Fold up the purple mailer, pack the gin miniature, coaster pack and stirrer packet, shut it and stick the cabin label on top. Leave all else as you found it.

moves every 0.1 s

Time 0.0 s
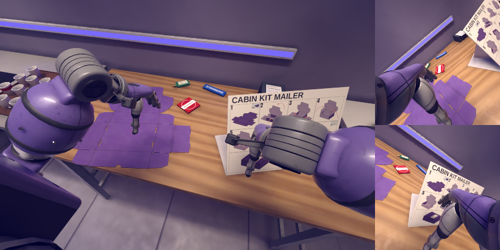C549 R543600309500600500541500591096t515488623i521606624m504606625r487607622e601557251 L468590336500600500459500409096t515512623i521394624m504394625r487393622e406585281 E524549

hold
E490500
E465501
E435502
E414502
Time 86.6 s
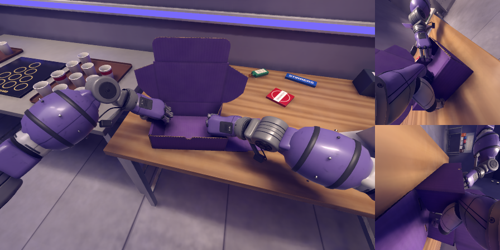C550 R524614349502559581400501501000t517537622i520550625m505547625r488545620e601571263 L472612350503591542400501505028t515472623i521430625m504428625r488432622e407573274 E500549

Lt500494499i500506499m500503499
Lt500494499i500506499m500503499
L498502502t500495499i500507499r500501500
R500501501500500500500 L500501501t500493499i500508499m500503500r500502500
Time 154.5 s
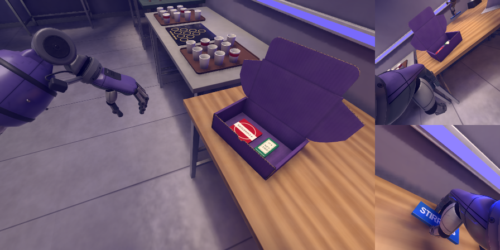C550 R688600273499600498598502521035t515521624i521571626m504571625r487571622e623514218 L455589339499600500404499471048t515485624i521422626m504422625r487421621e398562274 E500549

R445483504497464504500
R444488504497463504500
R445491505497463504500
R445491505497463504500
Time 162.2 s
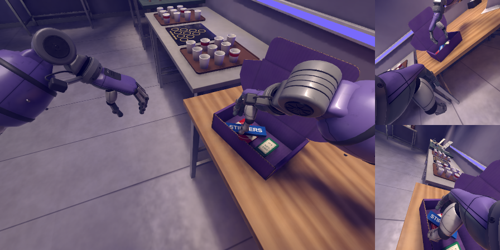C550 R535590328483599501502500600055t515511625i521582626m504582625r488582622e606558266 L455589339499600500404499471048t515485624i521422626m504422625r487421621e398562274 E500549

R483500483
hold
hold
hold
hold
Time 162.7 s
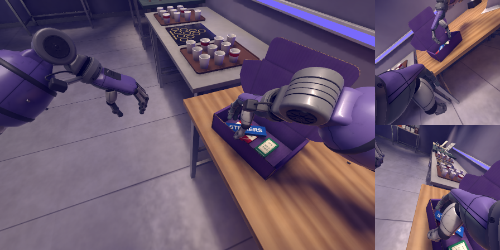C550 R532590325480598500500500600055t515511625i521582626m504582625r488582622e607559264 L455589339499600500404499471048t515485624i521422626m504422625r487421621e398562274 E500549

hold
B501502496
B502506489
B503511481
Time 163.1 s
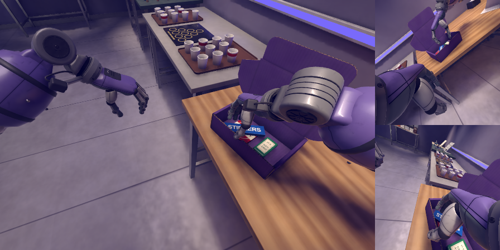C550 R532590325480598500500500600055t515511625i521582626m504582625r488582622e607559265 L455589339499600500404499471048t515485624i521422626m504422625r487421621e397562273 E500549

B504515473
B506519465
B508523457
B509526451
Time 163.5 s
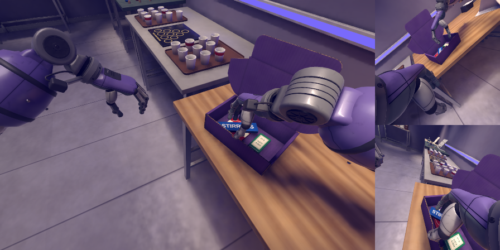C550 R532590326480598500500500600055t515511625i521582626m504582625r488582622e607559266 L455589339499600500404499471048t515485624i521422626m504422625r487421621e398562271 E500549

B510529445
B511531440
B513534436
B513536432
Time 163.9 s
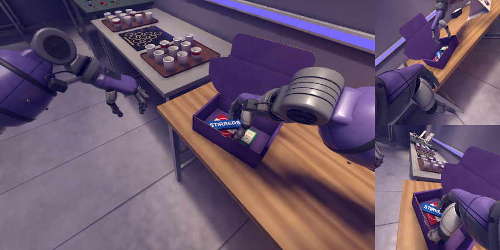C550 R532590326480598500500500600055t515511625i521582626m504582625r488582622e607559266 L455589339499600500404499471048t515485624i521422626m504422625r487421621e398562271 E500549

B514538429
B514539425
R500500500 B515539425
B515539425
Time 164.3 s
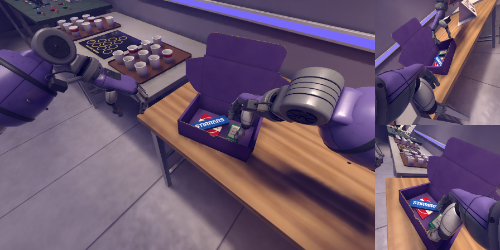C550 R532590325480598500500500600055t515511625i521582626m504582625r488582622e608559266 L455589339499600500404499471048t515485624i521422626m504422625r487421621e398562271 E500549

B515539426
B514539426
B513538429
B513536433
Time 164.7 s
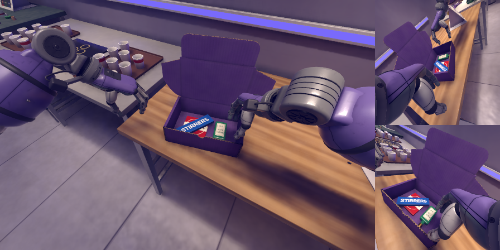C550 R532590325480598500500500600055t515511625i521582626m504582625r488582622e608559266 L455589339499600500404499471048t515485624i521422626m504422625r487421621e398562271 E500549

B512533437
B511530441
B510527448
B509525453
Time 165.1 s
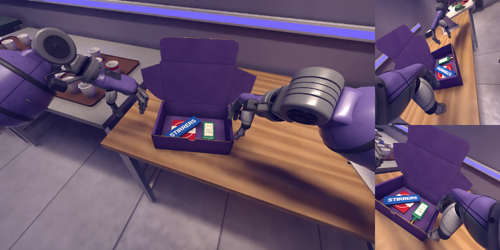C550 R532590325480598500500500600055t515511625i521582626m504582625r488582622e607559266 L455589339499600500404499471048t515485624i521422626m504422625r487421621e398562272 E500549

B507521460
B505517467
B504513476
B503509484
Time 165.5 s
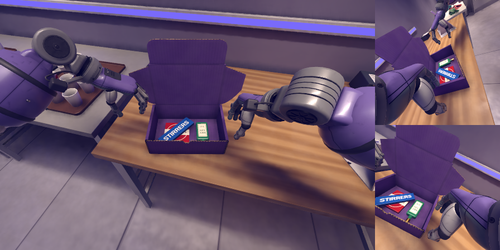C550 R532590325480598500500500600055t515511625i521582626m504582625r488582622e607559265 L455589339499600500404499471048t515485624i521422626m504422625r487421621e398562273 E500549

B501505492
hold
hold
hold
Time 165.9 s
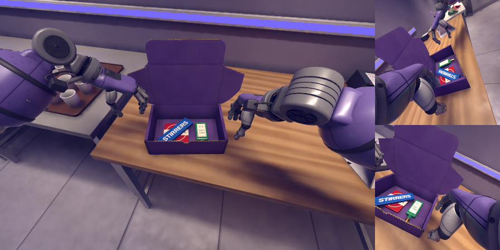C550 R532590325480598500500500600055t515511625i521582626m504582625r488582622e607559264 L455589339499600500404499471048t515485624i521422626m504422625r487421621e398562274 E500549

hold
hold
R500497500 L500496500
R500490500e495502498 L500489500e504496500
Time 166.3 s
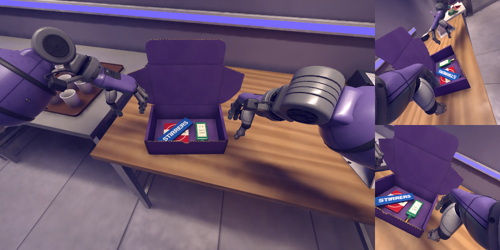C550 R532589326480598500500500600055t515511625i521582626m504582625r488582622e607559264 L455588339499600500404499471048t515485624i521422626m504422625r487421621e398562274 E500549

R500481500501500500500e492500496 L500481501501500500500e507490499
R500474501e491494495 L500474501e507483499
R500469501e491489497 L500470500e507479500
R500471500e492486497 L500470500e506477500
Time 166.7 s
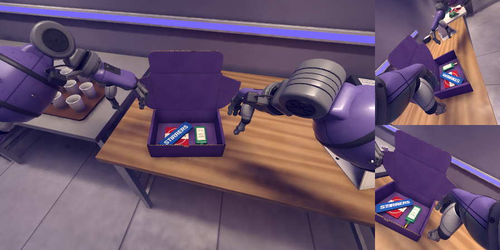C550 R532587328479598501500499600055t515511625i521582626m504582625r488582622e604567266 L455586342499600501404500471048t515485624i521422626m504422625r487421621e400565276 E500549

R500474500e494484496 L500474500500500500500e505477499
R500478500e494484495 L500478500e505478497
R500477500501500500500e494483494 L500477500e506478497
R500478499e494483493 L500478500e506477497
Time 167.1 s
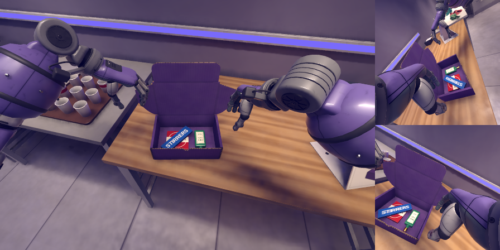C550 R532588332479598502500498600055t515511625i521582626m504582625r488582622e601570267 L455586345500600501404500471048t515485624i521422626m504422625r487421621e403566279 E500549

R500481500500500500500e492485493 L500481499e507478496
R500486500499500500500e491487491 L501487499e508480495
R500495499e491493490 L500495499499500500500e508487495
R500502499499500500500e494501494 L500503499
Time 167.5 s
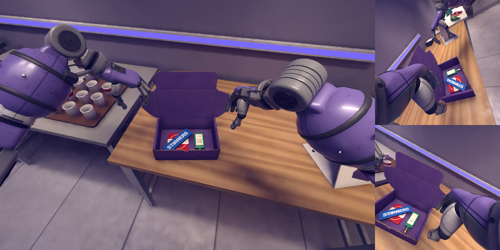C550 R532593336479598500500500600055t515511625i521582626m504582625r488582622e598574268 L455592349500600500404500471048t515485624i521422626m504422625r487421621e406567282 E500549

Re496504499
R500500500
hold
hold
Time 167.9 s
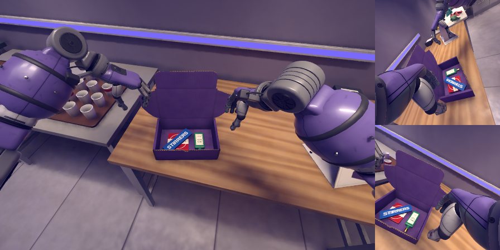C550 R532593336479598500500500600055t515511625i521582626m504582625r488582622e597575268 L455592349500600500404499471048t515485624i521422626m504422625r487421621e406568281 E500549

R500515507505510508500 L512489504505487497500t500495500i500505500m500505500r500505500
R499531514510519517500 L525480508509474494500
R498541515512523521500 L532475509512468492500t500495500
R498542516513524522500 L534474509513467491500t500491499i500505499
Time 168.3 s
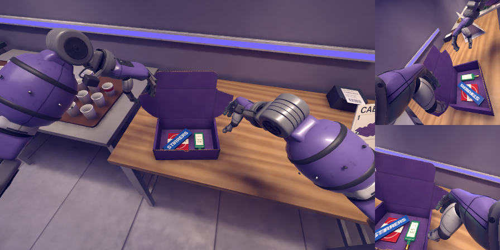C550 R531605342461590519526490596055t515511625i521582626m504582625r488582622e595584259 L465584353505599513420512441038t515480624i521427626m504427625r487426621e405571279 E500549

R498542517513523520500 L534474509513467490500t500499500i500501500m500501500
R500540516511520518500 L533475509513467490500
R503537514508514512500 L533475509512467491500i500498500e535518509
R506533512504508506500 L535475510513467491500
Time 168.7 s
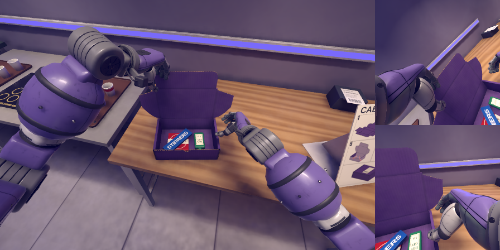C550 R531620349450576541550487586055t515511625i521582626m504582625r488582622e585597246 L479574357507594533458533416036t515479624i521428625m504427625r487426621e414577281 E500549

R505519508502503502500 L534477511512468491500
L533480512511469492500
R500501501 L528486514509475494500
L523494517507483497500e531494514
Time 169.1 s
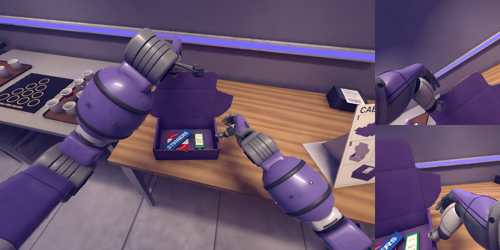C550 R532624351450576542551487585055t515511625i521582626m504582625r488582622e582599245 L491566363501588548496548412037t515479624i521427625m504427625r487426621e435581287 E500549

R500500500 L517505521504491499500e514489513
L511509522e506490509
L506508515500500500500
hold
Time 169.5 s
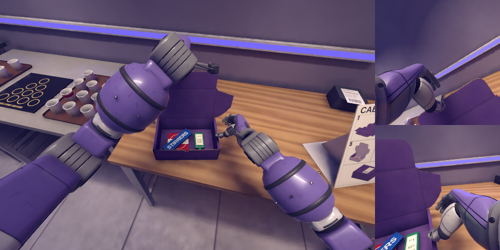C550 R532623351450576542552487585055t515511625i521582626m504582625r488582622e583599245 L495569370499587550500550413037t515479624i521427625m504427625r487426621e439577290 E500549

hold
hold
hold
hold
R501501503t500505500i500495500m500495500r500495500 L500509500t500495500i500504500m500504500r500504500
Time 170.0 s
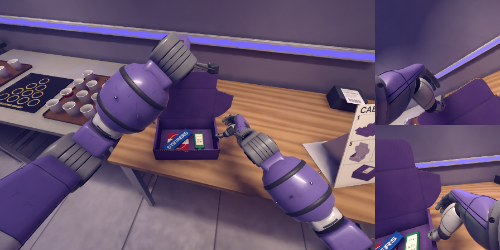C550 R532624351450576542551487585055t515511625i521582626m504582625r488582622e583599245 L495569370499587550500550413037t515479624i521427625m504427625r487426621e439577290 E500549

R502503504t500510500 L500518499
R501506502t500505500i500495500m500495500r500495500 L500523499t500495500i500504500m500504500r500504500
R499507499t500504500i500494500m500495500r500495500 L500522499t500495500i500504500m500504500r500504500
R499508498t500503499i500496499m500498500e500501498 L500514499i500504500m500504500r500504500
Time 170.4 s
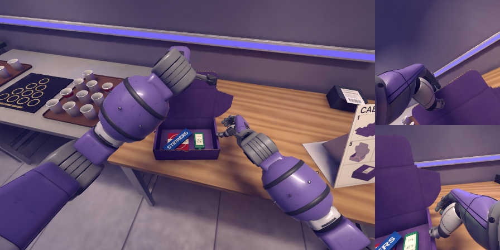C550 R532625351450576542551487585042t515518625i521576626m504576625r488576622e582599245 L495577370499587550500550413027t515473624i521432625m504432625r487431621e439581287 E500549

R499509498t501513497i500492498m500496499e500501498 L500506499t500496500i500504500m500504500r500504500
R500511499t500522494i499488497m500494498 Lt500496500i500504500m500504500r500504500
R500511500t499522494i499488498m500493498 Lt499496500i500504500m500504500r500504500
R501509501t495492502i500505502m500501501 Lt499496500i500504500m500505500r500504500
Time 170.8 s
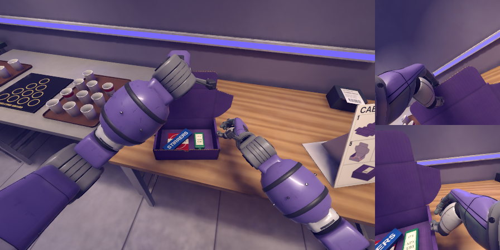C550 R532629351450576542551487585014t518537620i520563623m504569624r488574622e582599244 L495578370499587550500550413017t515469625i521437625m504437625r487436621e438582286 E500549

Rt497483504 L500500499501500500500t500496500i500504500m500505500r500504500
Rt498480505i501509502 L500502492507500500500t500495500i500504500m500505500r500504500
Rt500489501 L500505484513500500500t500495500i500505500m500505500r500504500
L500506480516500500500t500495500i500505500m500505500r500504500
